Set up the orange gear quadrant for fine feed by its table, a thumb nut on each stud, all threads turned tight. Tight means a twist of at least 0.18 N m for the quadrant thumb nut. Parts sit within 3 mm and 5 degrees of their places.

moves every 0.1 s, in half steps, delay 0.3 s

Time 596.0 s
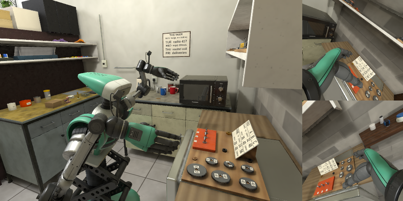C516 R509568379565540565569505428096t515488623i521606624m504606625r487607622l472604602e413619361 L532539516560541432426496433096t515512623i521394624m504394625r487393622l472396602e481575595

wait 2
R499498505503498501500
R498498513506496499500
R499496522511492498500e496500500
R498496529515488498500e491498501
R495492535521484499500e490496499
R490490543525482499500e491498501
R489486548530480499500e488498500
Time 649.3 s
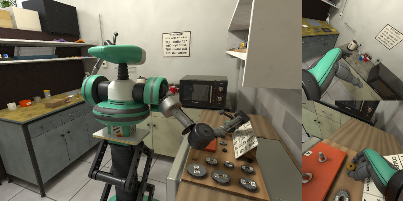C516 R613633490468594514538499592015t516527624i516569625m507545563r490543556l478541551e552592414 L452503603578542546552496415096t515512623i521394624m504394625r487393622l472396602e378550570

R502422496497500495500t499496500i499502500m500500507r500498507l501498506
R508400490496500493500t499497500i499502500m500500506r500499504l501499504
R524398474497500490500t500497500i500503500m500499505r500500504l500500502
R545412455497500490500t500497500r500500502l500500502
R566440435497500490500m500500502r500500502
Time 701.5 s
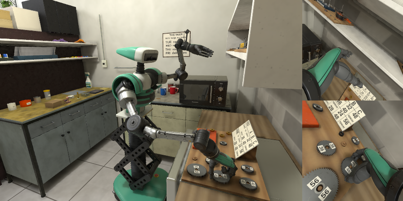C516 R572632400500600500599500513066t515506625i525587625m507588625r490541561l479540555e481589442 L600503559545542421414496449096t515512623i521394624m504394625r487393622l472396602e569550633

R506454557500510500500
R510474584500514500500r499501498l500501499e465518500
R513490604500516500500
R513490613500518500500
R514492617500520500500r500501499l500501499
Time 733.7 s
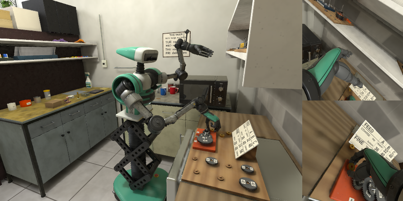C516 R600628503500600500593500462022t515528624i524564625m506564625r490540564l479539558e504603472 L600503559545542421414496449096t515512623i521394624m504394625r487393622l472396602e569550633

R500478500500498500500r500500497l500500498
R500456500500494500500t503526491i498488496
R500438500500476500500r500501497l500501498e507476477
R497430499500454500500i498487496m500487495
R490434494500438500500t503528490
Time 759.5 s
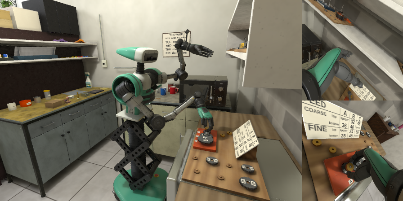C516 R588622496500600500528500404031t516524624i524570625m506570625r490541566l479539560e506609499 L600503559545542421414496449096t515512623i521394624m504394625r487393622l472396602e569550633

R497498502501398502500e459486399
R499498503503406501500t499501500i500497500m500497500
R499498503503438501500t499503500i500499500m500495500
R500500500t500504500m500495500
Rt500504500m500500499
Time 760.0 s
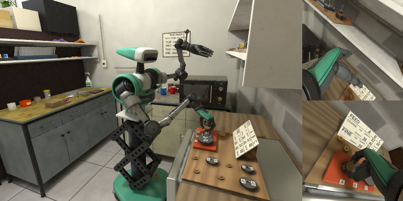C516 R588622496500600499585499447031t516524624i524570625m506570625r490541566l479539560e496610474 L600503559545541421414496449096t515512623i521394624m504394625r487393622l472396602e569550633

Rt500504500m500501499
Rt500504501
R498500501t500504500
Rt500504500
R498500501500506500500t501514495i499492498m500493498r500500499l500500499
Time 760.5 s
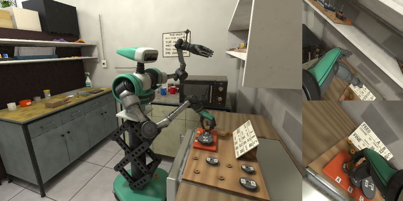C516 R588622496499600499598500480026t515528624i524570626m506568625r490541566l479539560e494609469 L600503559545542421414496449096t515512623i521394624m504394625r487393622l472396602e569550633

R500500500500538500500t503529488i498483495m499485494r500500497l501500497
R503498501499570498500t505539479i497477492m499479490e529496529
R503498501499570498500m499482492r500500497e535486519
R502496499499556498500t510538480i497478492r500500497l501500497e533480504
R501496497500546500500i497478493m500482493e531474498
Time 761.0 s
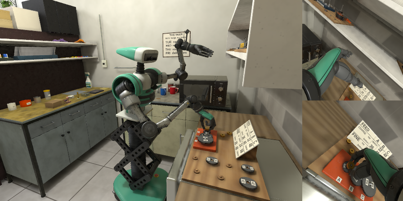C516 R588622496499600500595501470020t514533624i524569625m506566625r490541565l479539559e494609471 L600503559545542421414496449096t515512623i521394624m504394625r487393622l472396602e569550633

R502496496500542500500t514536481m501483493r500500497e533470497
R503496498500542500500t515536481i495478492m501487494r500501497l500500498
R506496503500540500500i496478492m500492496l500500498
R508496505499540498500t516533482i496477491m500499500r500501497l500501498
R511494507499538498500e538456494
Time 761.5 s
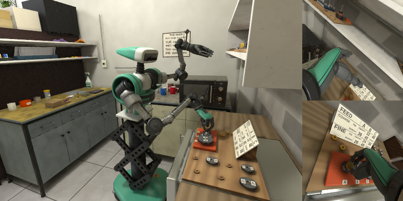C516 R587622496500600500569500428011t507537622i525567625m505558622r490540560l479539555e502605472 L600503558545542421414496449096t515512623i521394624m504394625r487393622l472396602e569550633

R513494506500534500500t517530483m500496498r500501498l500501499e552400443
R510496501500532500500t513531483i497478493m500492497l500501499e550392443
R509496499502528499500t513533482i497477492m500491496r499501499e538416470
R511494503502516499500r499501499l500501499e523454491
Rt514533483i496478492m500491496
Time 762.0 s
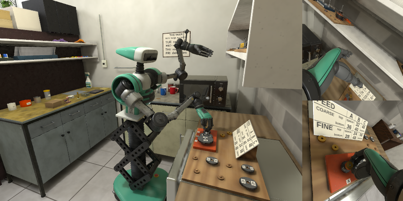C516 R587622496500600499541499409003t506541620i524566625m505554620r490541557l479540552e510595471 L599503558545541421414496449096t515512623i521394624m504394625r487393622l472396602e569550633

Rm500490495
Rt515531483m499488495
Rt512522487
Rt511509495i499490496m499491495r500499502l500499501
R500496512t506485505i501504500m503501498r500499504l501499503
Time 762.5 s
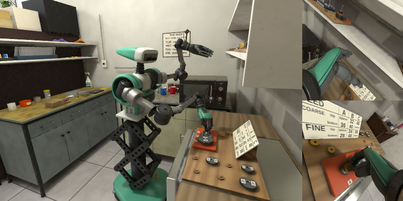C516 R588622495500600499528499404000t507553617i523559624m507557623r490543556l478542551e514585467 L600503558545542421414496449096t515512623i521394624m504394625r487393622l472396602e569550633

R500496512500498500500t505470508i502512502m503509500r500498508l501498507
Rt505466509i501513502m501509501
Rt505461509i501509501r500500504
Rt507457508i500503500r500500502l500500502
Rt509454508r500500502l500500502
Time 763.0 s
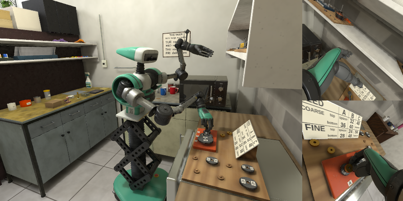C516 R588622494500600499528499404000t509554616i523562624m506563624r490541560l479540554e514584467 L600503558545542421414496449096t515512623i521394624m504394625r487393622l472396602e569550633

Rt511451507i500499500
Rt514449506
Rt516450505
Rt516454503
Rt515460500
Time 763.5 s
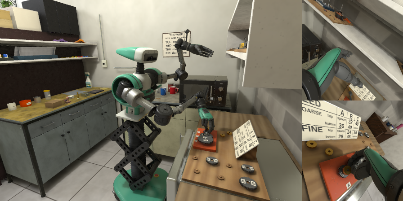C516 R588622492500600498527498404011t510544618i524570625m506570626r490540565l478539559e514584466 L600503557545542421414496449096t515512623i521394624m504394625r487393622l472396602e569550633

Rt514465499
Rt512467499
Rt510470499
Rt507475498
Rt505478498
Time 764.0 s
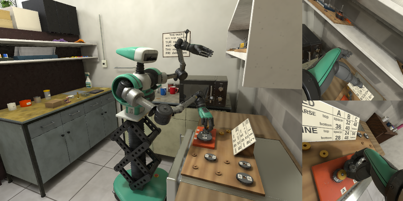C516 R588621494500600499528499404032t518523624i524569625m506570626r490541566l478539560e515584466 L600503558545542421414496449096t515512623i521394624m504394625r487393622l472396602e569550633

Rt503480498
Rt503481499
Rt503482499
R502502511500474500500t503489500
R501502509500436500500t503491500
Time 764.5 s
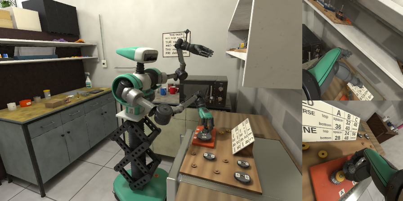C516 R588621494500600500528500404039t519516625i524569625m506570626r490541566l478539560e515584466 L600503558545542421414496449096t515512623i521394624m504394625r487393622l472396602e569550633

R499502505500410500500t502496500
R497500499501400502500t496514500e442482425
R496498498501398502500t495519500
R496496498502400499500t496512500i500499500m500499500
R497498499502424499500t498498499i500495500m500494500
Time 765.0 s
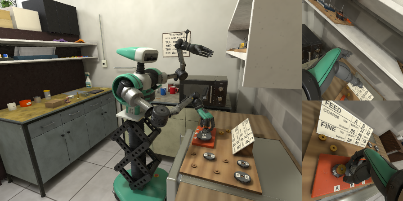C516 R588622496500600500569500427051t520504625i524569625m506570626r490541566l478539560e509584459 L600503559545541421414496449096t515512623i521394624m504394625r487393622l472396602e569550633

R500498500502462499500t500499499
R500500500t500506500i500495500m500494500
Rt500507500i500495500m500494500
R500500500t500506500i500495500m500494500
Rt500506500i500495500m500494500
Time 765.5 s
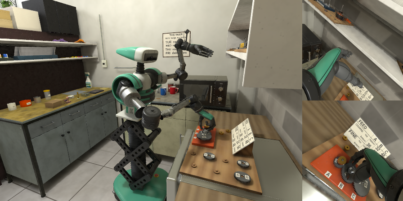C516 R588622496500600500598500480034t515516624i524565625m506565626r490541566l478539560e497580446 L600503559545542421414496449096t515512623i521394624m504394625r487393622l472396602e569550633

Rt500506500i500494500m500494500
Rt500506500i500494500m500494500
R500498500500524500500t500506500i500494500m500494500e514496508
R500498500500562500500t500506500i500494500
R500498500497574499500t500506500
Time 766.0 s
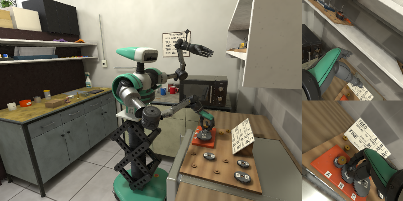C516 R588622496500600500598500480015t515527625i524557626m506556626r490541566l478539560e497580446 L600503559545542421414496449096t515512623i521394624m504394625r487393622l472396602e569550633

R499500503497560499500t500506499m500499499
R500500500498546501500t500506499
R499500498500542500500t500506500
R500500500500540500500
R500500500500540500500t500504500e526500529
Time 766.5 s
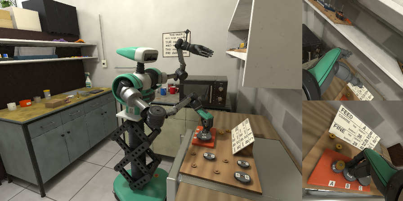C516 R588622496500600500579500438000t515536624i524550626m506550625r490541566l478539560e504582453 L600503559545542421414496449096t515512623i521394624m504394625r487393622l472396602e569550633

R500500500498540501500t500505498i499497499m500497499
R500498500498540501500t501517493i497491496m499491496r500500498l501500498
R498498501500540500500t504531484i495484492m498485491r500500497l501500497
R498498501499540498500t503522490i497489495m499489494
R497500499498530501500t502512495i498494497m499494497r500500497l501500497
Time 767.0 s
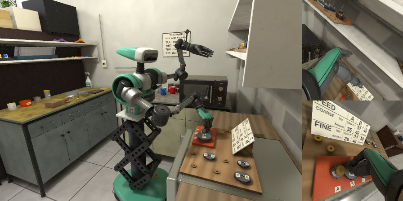C516 R588622496500600500551500414000t515541624i524550626m506550625r490541566l478539560e510583460 L600503559545542421414496449096t515512623i521394624m504394625r487393622l472396602e569550633

R500500500498514501500t500502499i499498499m499499499r500500497
R500500500500504500500t500499500i499500500m499501500l500500498
Ri500499500r500501497l500500498
Rt500500499r500501498
Rt500498500i500501500m500502501r500501500l500501500
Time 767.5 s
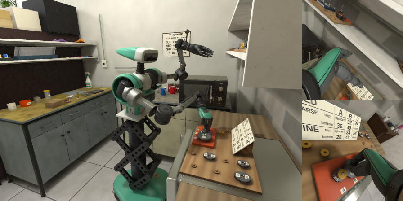C516 R588622496500600500529500404000t515544623i524550625m506549625r490540561l479539556e515584467 L600503559545542421414496449096t515512623i521394624m504394625r487393622l472396602e569550633

Rt500491501i502509501m500510501r500500502l500500503
Rt499484501i502516501m500516501r500499504
Rt499483501i500518501m500516501
Rt500489500i499512499m500516500r500500502l500500502
Ri498506499m500512499r500500502
